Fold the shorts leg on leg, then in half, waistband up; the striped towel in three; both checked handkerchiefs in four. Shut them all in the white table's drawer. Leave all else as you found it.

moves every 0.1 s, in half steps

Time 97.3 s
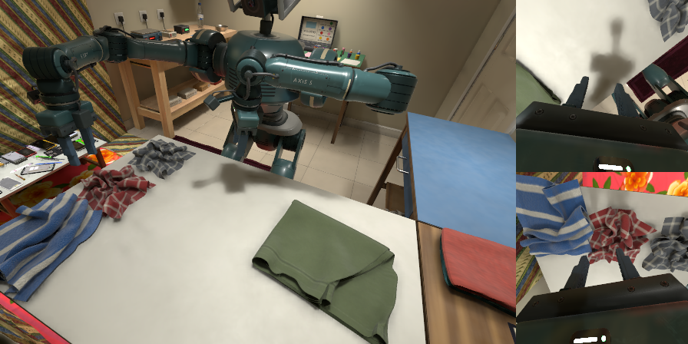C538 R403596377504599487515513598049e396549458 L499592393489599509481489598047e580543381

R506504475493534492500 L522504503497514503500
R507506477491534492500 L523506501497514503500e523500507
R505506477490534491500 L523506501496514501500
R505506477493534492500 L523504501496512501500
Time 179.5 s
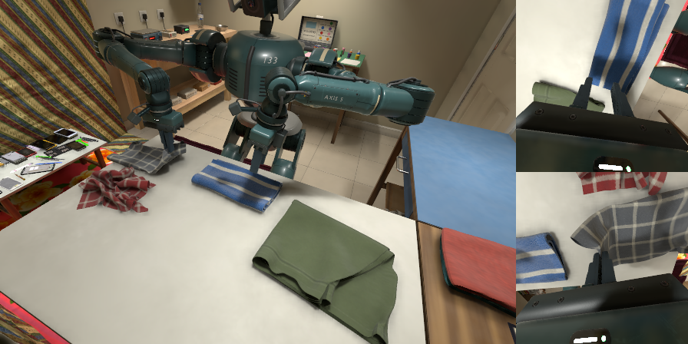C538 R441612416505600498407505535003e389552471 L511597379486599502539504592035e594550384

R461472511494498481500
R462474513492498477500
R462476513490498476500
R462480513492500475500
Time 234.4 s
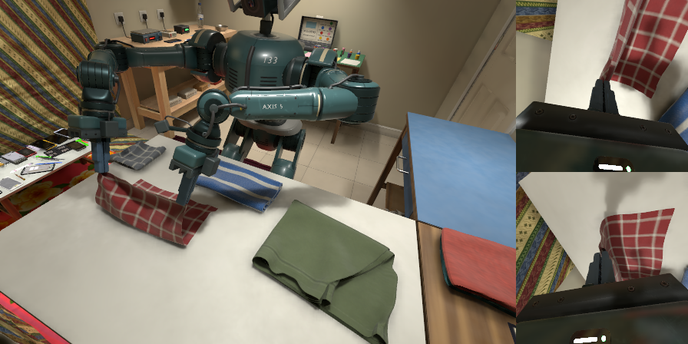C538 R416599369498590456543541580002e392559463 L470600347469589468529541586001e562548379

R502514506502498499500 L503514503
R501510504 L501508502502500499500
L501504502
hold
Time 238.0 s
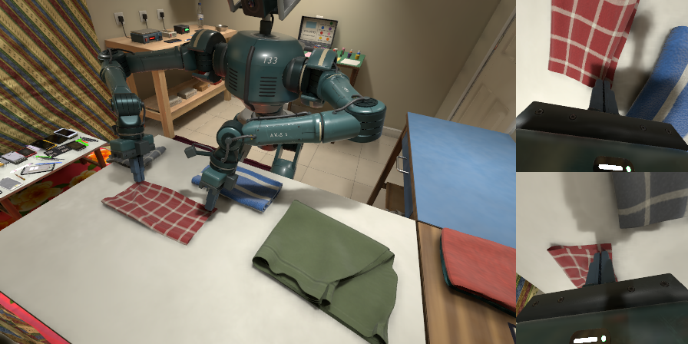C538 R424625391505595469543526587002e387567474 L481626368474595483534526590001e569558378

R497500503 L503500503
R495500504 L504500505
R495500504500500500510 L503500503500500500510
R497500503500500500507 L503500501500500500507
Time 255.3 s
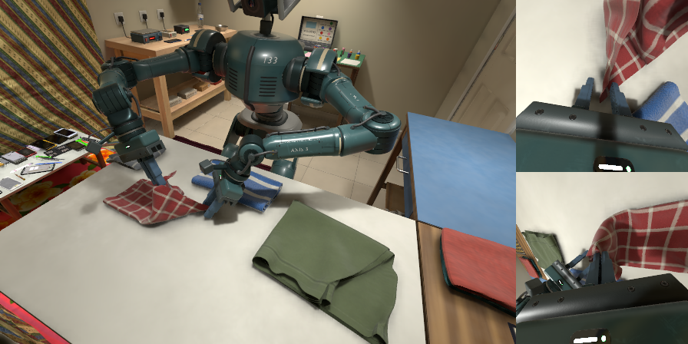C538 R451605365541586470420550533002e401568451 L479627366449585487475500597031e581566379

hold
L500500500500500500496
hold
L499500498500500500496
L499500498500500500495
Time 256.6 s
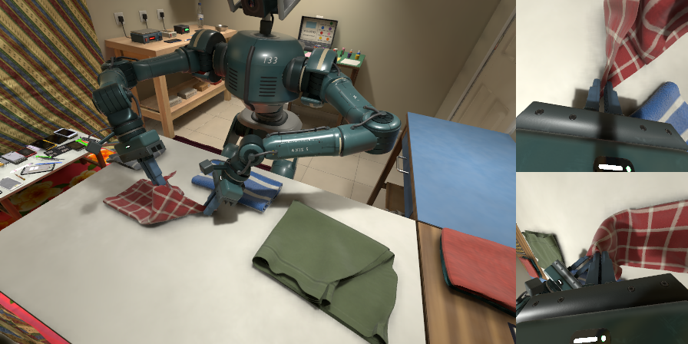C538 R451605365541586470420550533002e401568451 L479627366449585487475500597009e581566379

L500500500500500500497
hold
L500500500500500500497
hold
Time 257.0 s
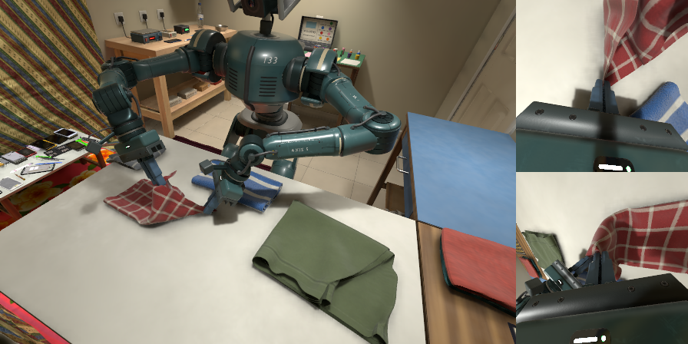C538 R451605365541586470420550533002e401568451 L479627366449585487475500597002e581566379

hold
L500500500500500500505
hold
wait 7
L500496500500498500500
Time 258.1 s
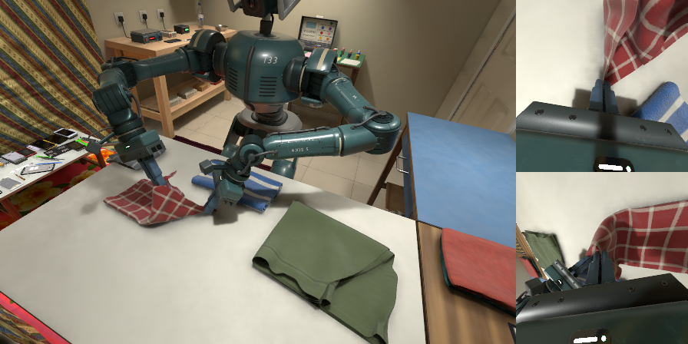C538 R451605365541586470420550533002e401568451 L479627366449585487475500597002e581566379

R498500501 L498492501502496499500
R498500501499500498500 L494484502503494497500
R496500501499500496500 L489480506506492494500
R492500503501498496500 L484472508508490493500
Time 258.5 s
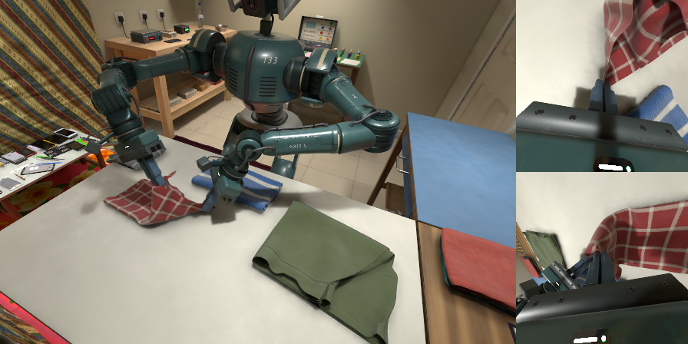C538 R451605366542585470420551533002e401568451 L478624367451586486471499596002e579565379

R491500505501498496500 L480466509508488493500
R489502506500500494500 L476462510508488493500
R487502506497500492500 L472462512510486492500
R485502505497500491500 L468460513513484496500
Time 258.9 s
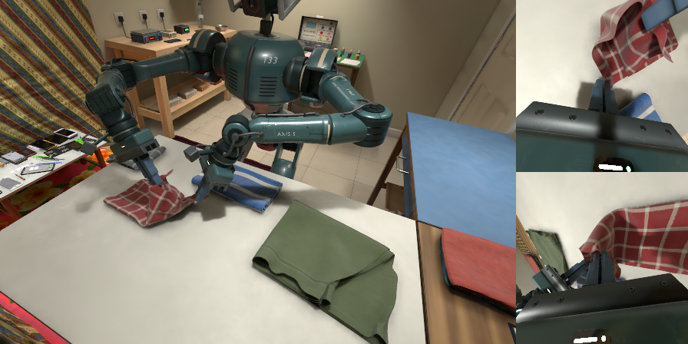C538 R449606367546583470422554532002e399570453 L473617369457589488462494592002e572561378

R482502508495498491500 L465458514516482497500
R480506509494498489500 L461456515516480499500e451474500
R476508510496500489500 L457462517516480499500e452474502
R474508511496500489500 L455472517516482499500
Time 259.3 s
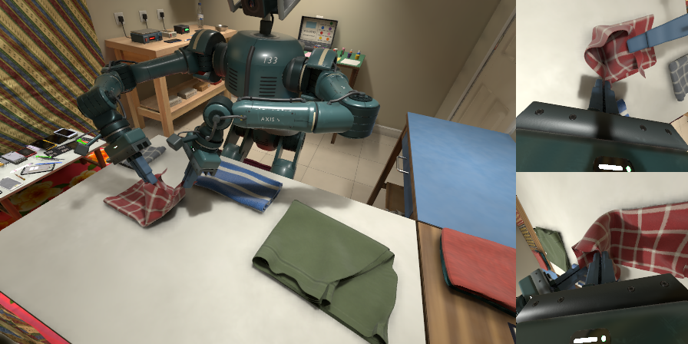C538 R445607368552579467427561529002e396573458 L465608372460591492450485585002e563556378

R474510511494498489500 L455482517515482499500
R474512511494498487500 L457490517512482498500
R472516512496500487500 L459496516508484497500
R476516510496500489500 L463498515506486498500
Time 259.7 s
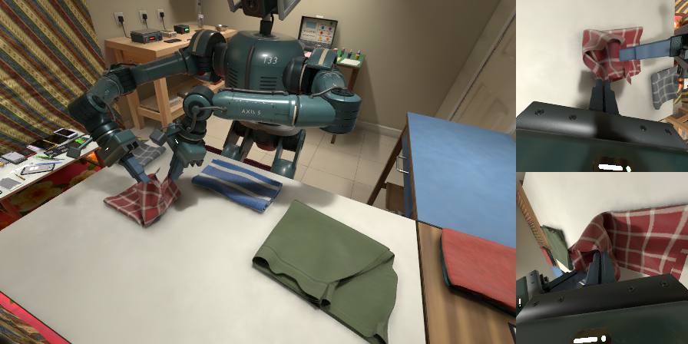C538 R439609371559573465432568526002e394577463 L456606375462592496439479577002e552555379

R480512509496500493500 L470500512504488499500
R487510506496500495500 L482500508504492501500
R491506503 L489500504503496501500
R496504501499498498500 L494500502
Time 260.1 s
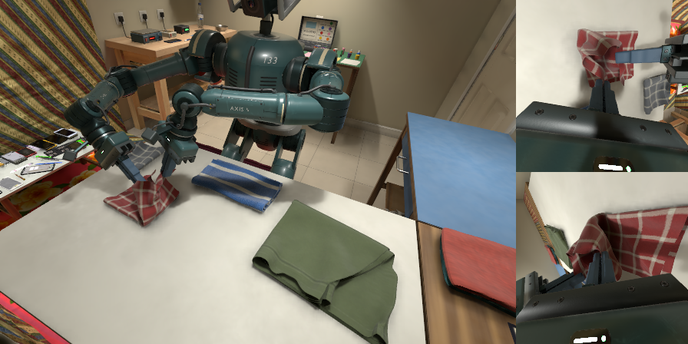C538 R436611372562569463435572525002e393579467 L451606377463593496435477572002e548555380

R500500500
hold
hold
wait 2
R496502501 L496500501499498498500
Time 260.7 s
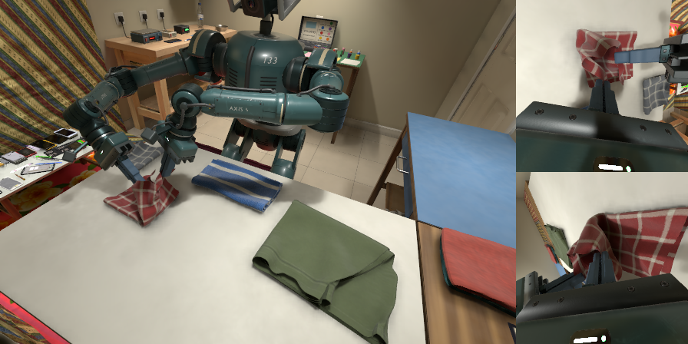C538 R436611372563569464435572524002e393580466 L451606378462593496435477572002e547555380

R491504503499500498500 L492502503501496497500
R482510508499500496500 L485504505502494499500
R476516510500500494500 L480508509502492499500
R472520512500500494500 L474512511501492497500
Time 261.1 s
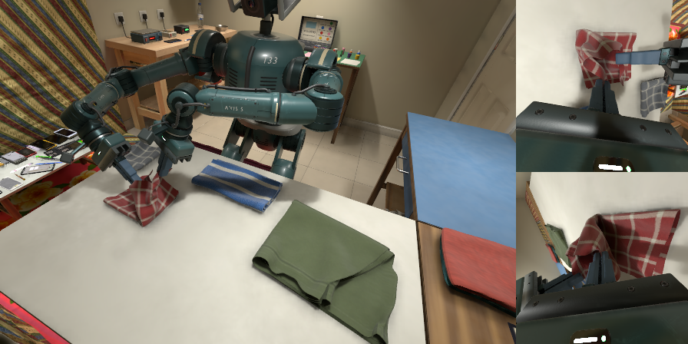C538 R433613373564568463436573524002e392581468 L449606378463593496432477570002e544555381

R472520512500500494500 L472514512503490497500
R474522511498500494500 L472516512503490497500
R476524510498500494500 L474518511501490497500
R476526510498500494500 L474520511499490498500
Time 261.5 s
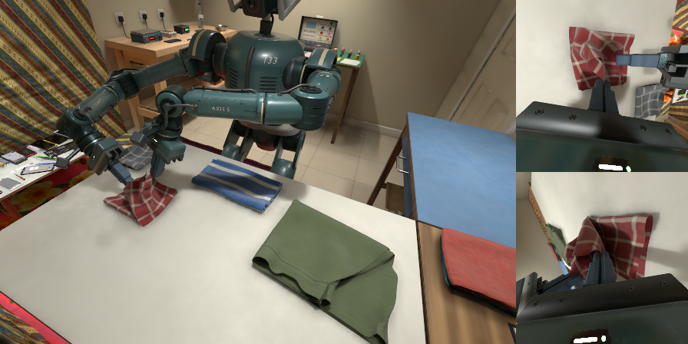C538 R428617376567565463439576523002e392584471 L443609381466594495427477565002e537556383

R478526510 L474522511499490498500e468500513
R482526508499500496500 L476524510499492496500
R483526506 L477524508499492496500
R489520504499500498500 L483520506
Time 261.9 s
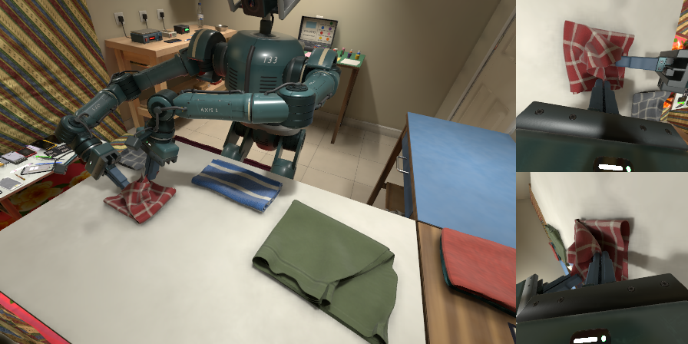C538 R423623378569562462442578522002e392586473 L438614383469595492422480559002e530557386

R494512502 L489512504501496497500
hold
L500500500500500500500
R500500500 L502500499
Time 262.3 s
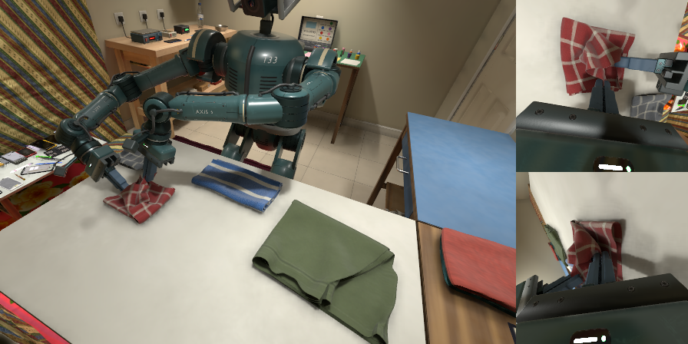C538 R422625378569562462442578522002e392587473 L436616384470595492421480558002e528558387

hold
R500500500499500498510
R500500500500500500505
R500500500501500502507
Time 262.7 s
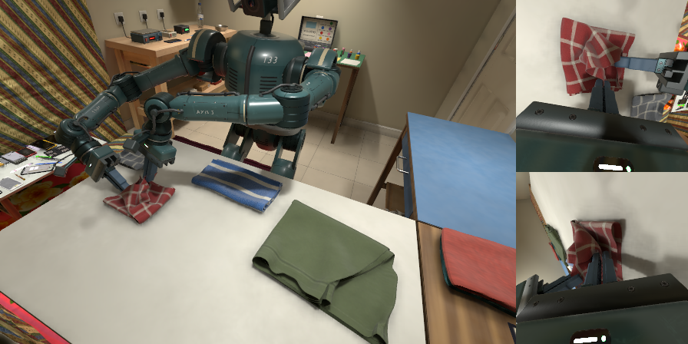C538 R422625378569561462442579522004e392587473 L436616384470595491421480558002e528558387

R498496501
R496494501501502502511
R496492501501502502500
R496492501501502504505
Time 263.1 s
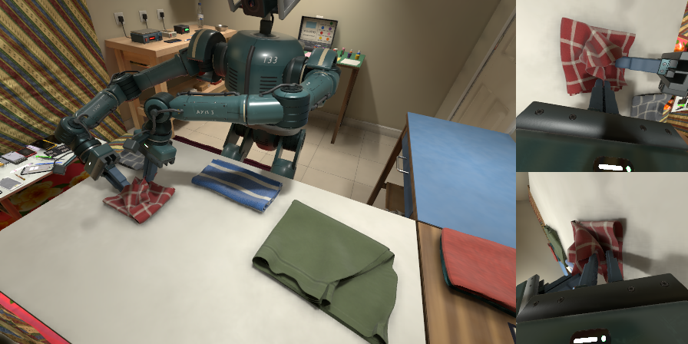C538 R422624378568563462441578523016e392586474 L436616384470595491421480558002e528558387

R496490501504504505500
R492488503504508507500
R485484505506512511500
R475478506506514513505e484468516
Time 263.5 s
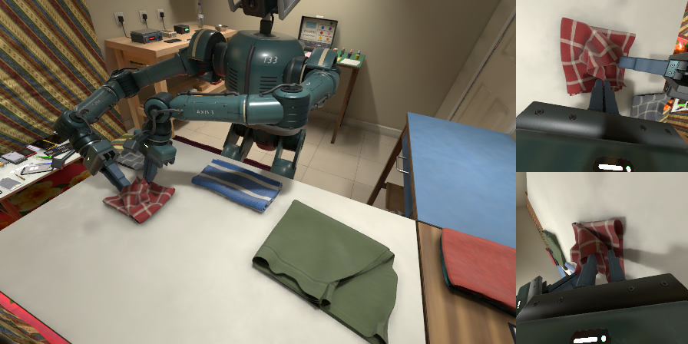C538 R421622379564566461439575527021e390583475 L436616384470595491421480558002e528558387

R467472507506514513500
R459470510508514512500
R461472509508512510500
R467476507505510509500
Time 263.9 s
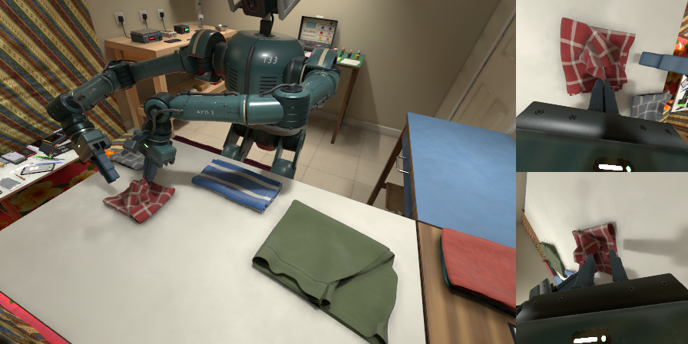C538 R412615381552574458436566538026e387577478 L436616384470595491421480558002e528558387

R482486504504506505500
R492494503
hold
hold
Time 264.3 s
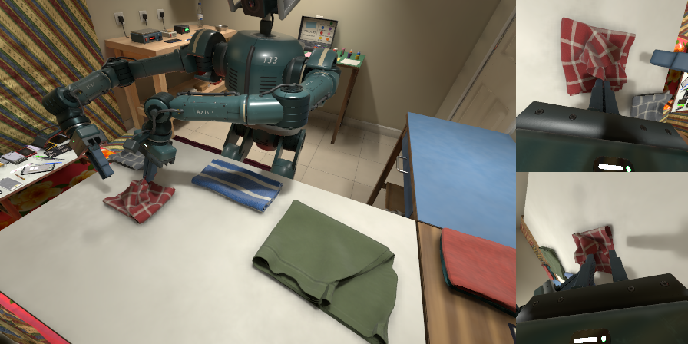C538 R410613381549576458435564541026e387576479 L436616384470595491421480558002e528558387

R497500499498500501500 L494502502499498498500
R495500497498498501500 L491506505496496495500
R490500497496496499500 L485512511495494491500
R486498496495496497500 L481516513492492488500
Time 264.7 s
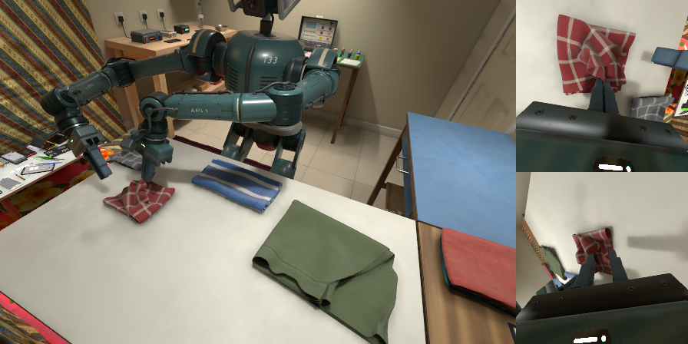C538 R409613381550575457435565539026e387576479 L434618385474596488419485556002e525558389

R482498496493496498500 L479518513490490484500
R482498496493496498500 L477518514490488484500
R484498495493496498500 L480518515490488484500
R481496494495496497500 L481520513489488487500
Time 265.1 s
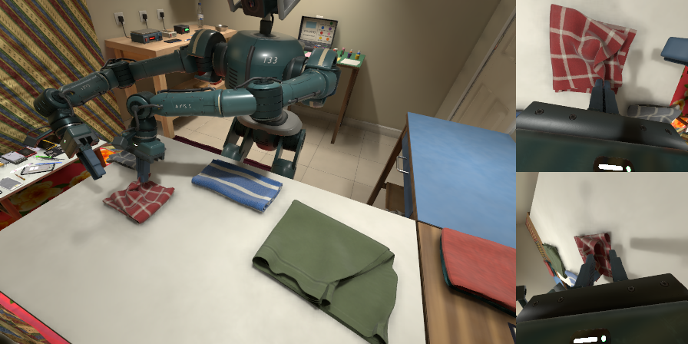C538 R405613380553572455435568534026e387577478 L430622388487597480413498550002e514558397

R481496494495494497500 L482518510489490487500
R484498495493494498500 L484516510492492488500
R488500496e501502497 L487512511493496492500e471534533
R493500498 L496506506496496495500e491558516
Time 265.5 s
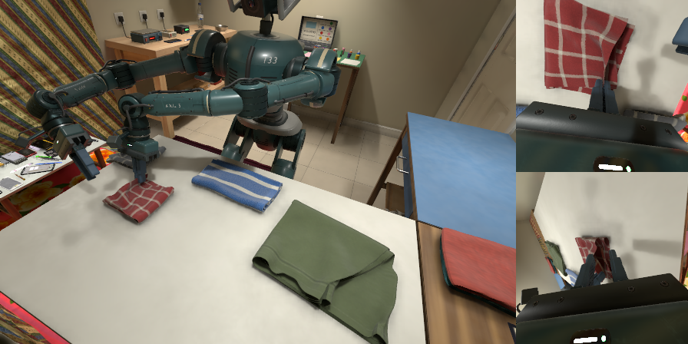C538 R402613379555570455435570529026e388577477 L427624390494596474411507546002e505562405

R497498499 L502504499
R499500498500500500500
hold
R500500500
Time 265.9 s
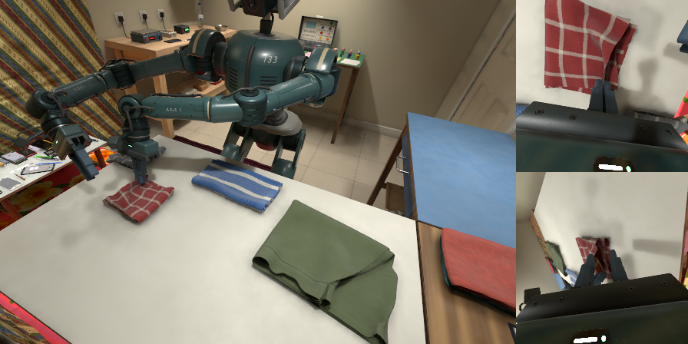C538 R402613379555570455435570529026e388577477 L427625390495596473411508544002e505568406

hold
L499500504
L500502506
L499502511
L499502509500500500510
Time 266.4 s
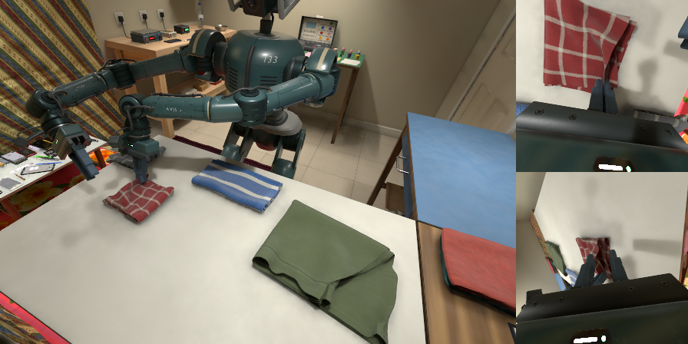C538 R402612379555570455435570529026e388577477 L427625391495596473411508544002e505568406

L498500507500500500507
L497500503501500502512
L495498504
L496498501501500502516
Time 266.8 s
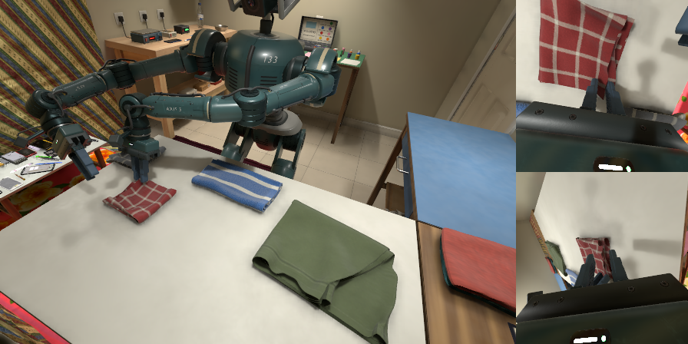C538 R402612379555570455435570529026e388577477 L426625392494596474411507544016e505568406

L496498501501500502500
L498496501501502504504
L498492501501504504500
L500486500503508503503
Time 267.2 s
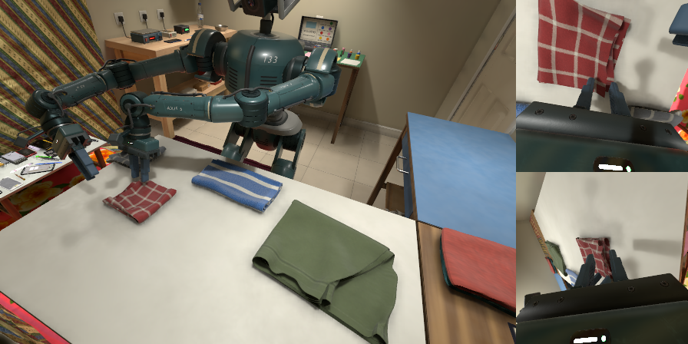C538 R402612379555570455435570529026e388577477 L426624393492596475411505546028e506568405

L501474502503510503500
L501464504504512505503
L502452506502512506500
L503450503501510504500
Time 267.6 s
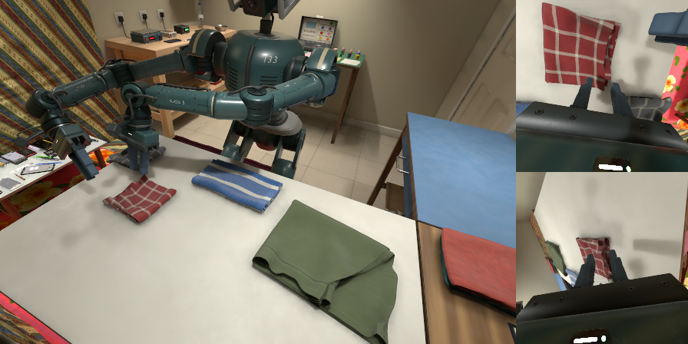C538 R402612379555570455435570529026e388577477 L426617393487597477415501553034e509565401

L503466501501508502500
hold
L500498500
hold
hold
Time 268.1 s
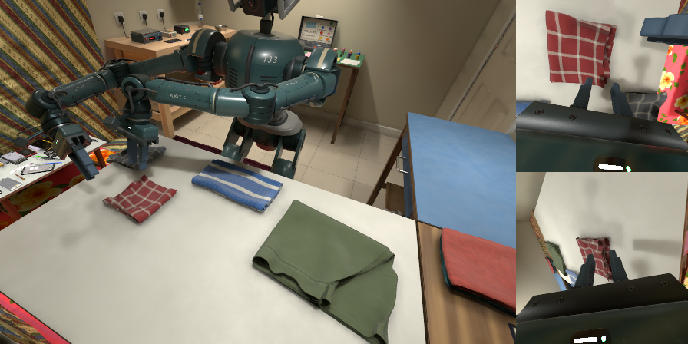C538 R402612379555570455435570529026e388577477 L426612393485596478417500556034e510563400

L506498498
R500498500500500500503 L515496495500504500500
R500496500501500502500 L529490492499508498500
R502494499501500504500 L542484488501512496503
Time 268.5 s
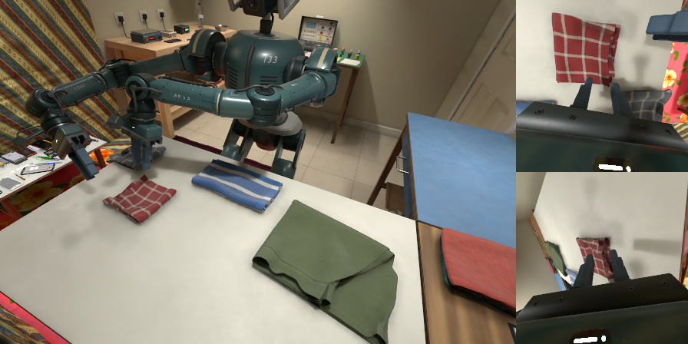C538 R402612379554571455434569529029e388577477 L430611392485597478419501559034e513563397

R504494501502500506500 L556476485500516494500
R506494500504500507500 L569474481498520494500
R510492499504500507500 L575472479498522494500
R514492497504500507504 L577474478498522494500
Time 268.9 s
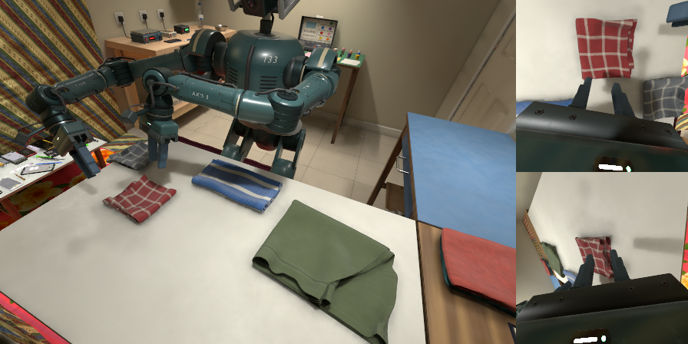C538 R403610379551574457431565531029e388575476 L445605388486597479428504570037e525561389

R514492497504500505500 L579476477498522494500e570486464
R514494497504498507504 L578478476498524494503e569486468
R516496499505500509500 L578480474499524492500e573484473
R520496497506500511500 L576484476499522492500e571488478
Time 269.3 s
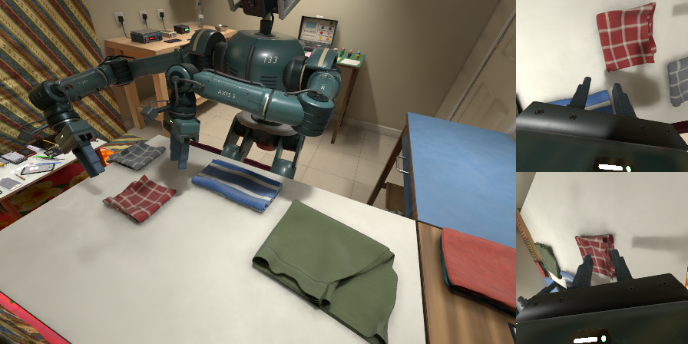C538 R406609378547578459428560533035e388573475 L461601383487597480442508581040e540559382

R524496496506500513500 L576486476495522491500e566496482
R529494492510498516500 L576486474492524490500e569494485
R535496492510498518500 L575492472490524491500e570488489
R541498490510500518504 L575494472490524489500e567492492
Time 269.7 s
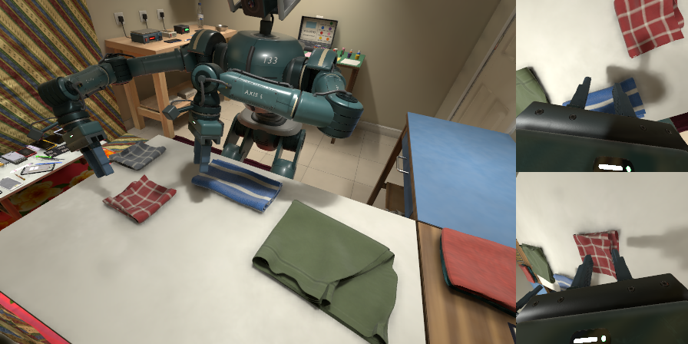C538 R413609377538586465421550536035e389571471 L477599377489597477457516589040e555557378

R545494489510500518500 L575490472488526489500e570492495
R547496490510500518500 L575490472488526489500
R547498490510500518500 L575494472488524489500
R549498488510500518500 L573494473488524489500
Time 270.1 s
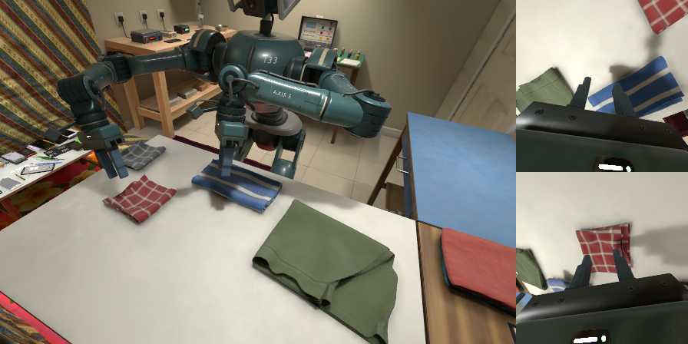C538 R423608374526592472416536540039e392567464 L492597372491595470475527593040e569556378

R547498488510498518500 L573496473488524489500
R545498489510498518503 L575496472488524489500
R541498490510500518500 L575498472489526491500
R539502489510500518500 L573498473487526492503
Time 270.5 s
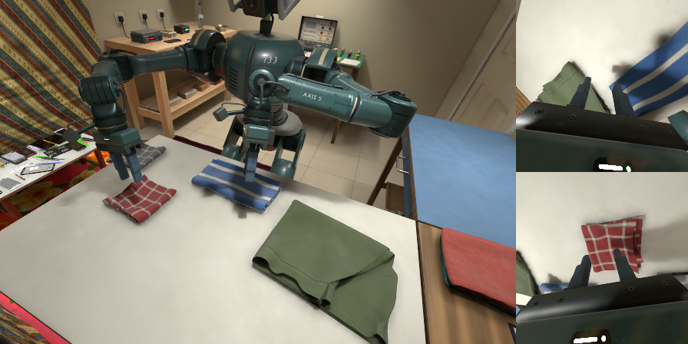C538 R432607372515597479412522541042e398563455 L508596366491593463495536593040e585556380

R535506490508500516500 L573500473485526494500
R533510491507500515500 L574500475484526495505e591504537
R531514492507502515500 L574500475482528498500e594506546
R529518492507502515500 L572500476482528498500e588504553
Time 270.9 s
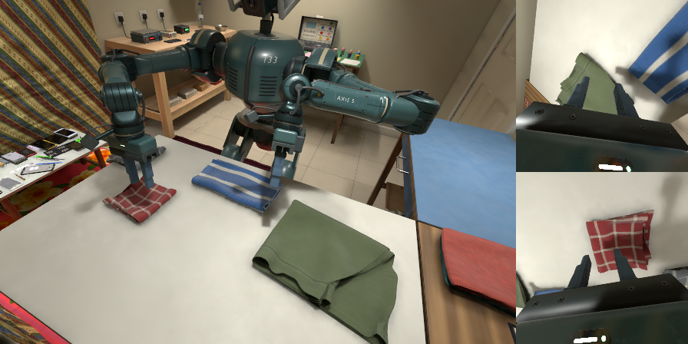C538 R438610370504599484410510543042e404561447 L523596360486588454514547587046e603557388

R527522493507500515500 L570502476482526498500
R525522494507500515500 L566500478482524498504
R521522493506500513500 L559500480485522499500
R517518494503500509500 L547500484489518498500
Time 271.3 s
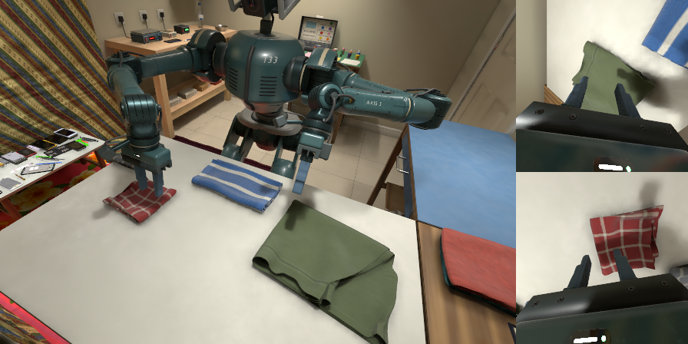C538 R443614369495599489410500543042e411561441 L535596356479583448527556579050e620559400

R511514496502500506500 L532500489493512498500
R506508498501500504500 L519500494496508499500
hold
hold
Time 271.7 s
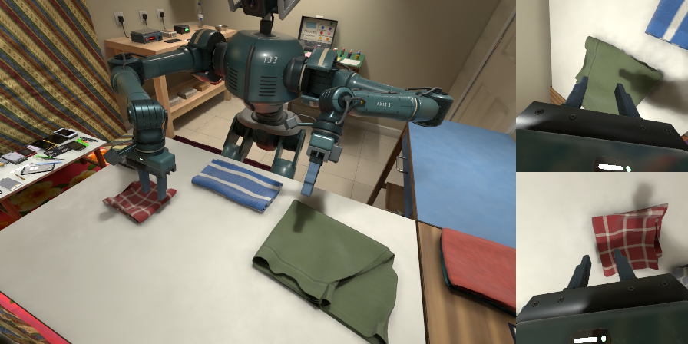C538 R444616368492599490410497543042e413561439 L540596355476581446533559574050e625560406

hold
R500500500 L500500500
hold
R500504500
R501510502502502499500
R501518502
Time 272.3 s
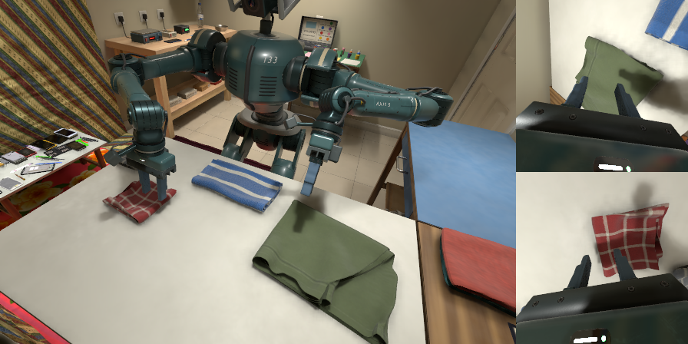C538 R444617368492599490410497544042e413562439 L540596355477581447532558574050e625560406

R501528502503502501500
R501534502
R501534502503502501500
R501530502
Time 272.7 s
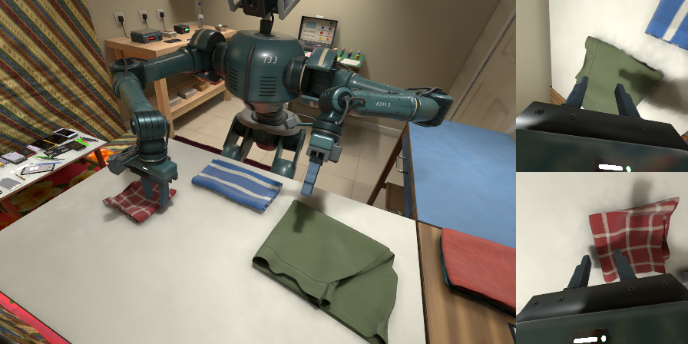C538 R445622369491599492411496544042e414565439 L540596355477581447532558574050e625560406

R500524500
R500520500
R500516500
R502512499
